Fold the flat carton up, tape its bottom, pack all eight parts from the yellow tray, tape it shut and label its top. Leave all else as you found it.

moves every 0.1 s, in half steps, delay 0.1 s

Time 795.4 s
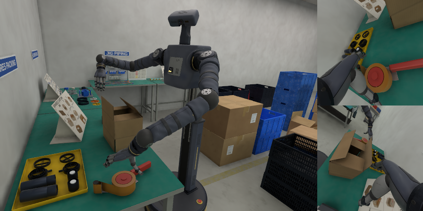C518 R405571563501600498519498402096t515485621i521606624m504609624r488610621l472607600e445539648 L470632419500600500592500461096t515533609i521374611m504372611r488373608l470377586e556549433

R544502390489536500500 Lt500499501i500504503m500506504r499504503l502505505
R547502392487538501500 Lt501501499m500505503r500502502
R548502394484540501500 L501498501t500500499m500503502l501503503
R548504394483540502500 Lt500498501
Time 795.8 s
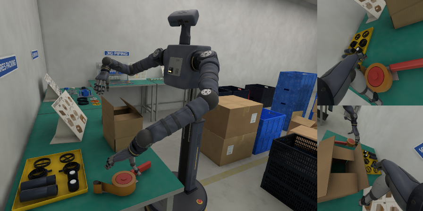C518 R415572539500599490491490401096t515485621i521606624m504609624r488610621l472607600e442547640 L470632418500600500592500461096t515529613i521380616m504379616r487379613l472383592e556549433

R548504391483540505500
R548504391483540505500 L500500500
R548504391483540505500 Li500501500
R548504391481540507500 Lt500499501i500503501m500502501
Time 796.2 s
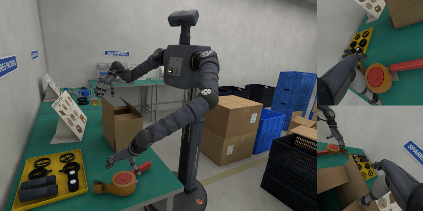C518 R425573515492597479463478410096t515485621i521607624m504609624r488610621l472607600e442560624 L469632419500600500592500461096t515526615i521381616m504380617r488380614l472383593e556549433

R550502392480538508500 Li499500500m500501500
R550504392481536507500 Li500499500
R545504399484532507500 L501500501m500499500
R530502439490518507500 Lt500501500
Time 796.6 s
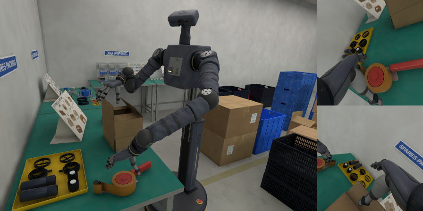C518 R434573493483594470443465426096t515485621i521607624m504609624r488610621l472607600e450575597 L470632419500600500592500461096t515525616i521381616m504381617r488380614l472383593e556549433

R512500481
L498498504500498500500
hold
hold
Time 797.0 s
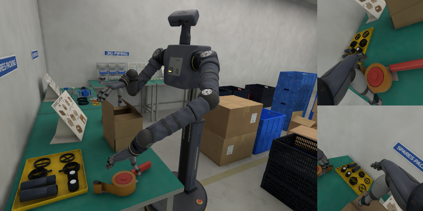C518 R438573485477592467438461432096t515485621i521607624m504609624r488610621l472607600e454578588 L470632419500600500592500462096t515526616i521381616m504380617r488380614l472383593e556549433

L501522499
L501544501
L500548503
L499542501
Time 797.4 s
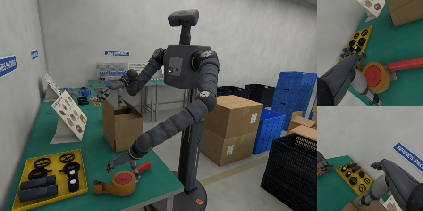C518 R438573485477592467438460432096t515485621i521607624m504609624r488610621l472607600e454578588 L470637419500600500593500462096t515526616i521381616m504380617r488380614l472383593e555552435

L500542503
L501538501
L500522500
hold
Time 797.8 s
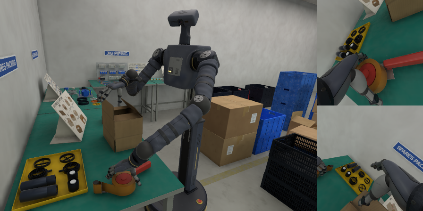C518 R437573485477592467438461432096t515485621i521607624m504609624r488610621l472607600e454578588 L470646419500600500593500462096t515526616i521381616m504380617r488380614l472383593e550558440

R500500500 L500500500
hold
Lt500497501i500504503m500505503r500505503l500504504
Lt500494503i500505504l500505504
Li500506504m500505504r500505503l500505504
Li500507504m500505503r500504503l500505503
